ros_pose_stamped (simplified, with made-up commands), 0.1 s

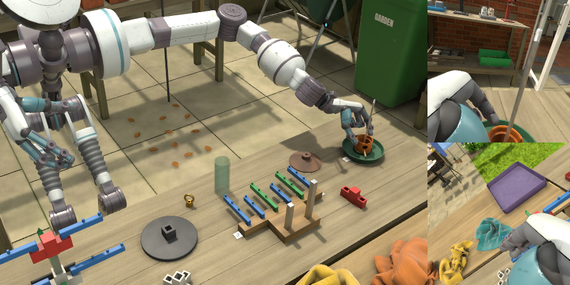R 671 -97 451, 19 84 -51, 84 -41 -37, 119, tips 21 -14 152, 30 130 154, 6 130 155. L 675 899 69, 65 10 -75, 11 -99 -4, 40, tips 22 -17 153, 21 -99 154, 9 -56 80. Camera 1573 -246 1079, -68 40 -61, 51 86 0
right_pose: {position: {x: 0.6714, y: -0.0970, z: 0.4508}, orientation: {x: -0.778, y: -0.383, z: -0.311, w: 0.388}}
right_gripper: {position: 0.1190}
right_thumb: {thumb_x: 0.0213, thumb_y: -0.0135, thumb_z: 0.1519}
right_index: {index_x: 0.0300, index_y: 0.1296, index_z: 0.1536}
right_middle: {middle_x: 0.0057, middle_y: 0.1302, middle_z: 0.1545}
left_pose: {position: {x: 0.6749, y: 0.8991, z: 0.0691}, orientation: {x: -0.934, y: -0.044, z: -0.352, w: 0.036}}
left_gripper: {position: 0.0405}
left_thumb: {thumb_x: 0.0224, thumb_y: -0.0167, thumb_z: 0.1529}
left_index: {index_x: 0.0214, index_y: -0.0994, index_z: 0.1545}
left_middle: {middle_x: 0.0091, middle_y: -0.0558, middle_z: 0.0795}

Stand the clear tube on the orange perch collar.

right_pose: {position: {x: 0.6706, y: -0.0970, z: 0.4514}, orientation: {x: -0.778, y: -0.383, z: -0.312, w: 0.388}}
left_pose: {position: {x: 0.6602, y: 0.8960, z: 0.0831}, orientation: {x: -0.934, y: -0.044, z: -0.353, w: 0.036}}
left_gripper: {position: 0.0426}
left_thumb: {thumb_x: 0.0214, thumb_y: -0.0167, thumb_z: 0.1530}
left_index: {index_x: 0.0214, index_y: -0.1003, index_z: 0.1545}
left_middle: {middle_x: 0.0091, middle_y: -0.0558, middle_z: 0.0865}
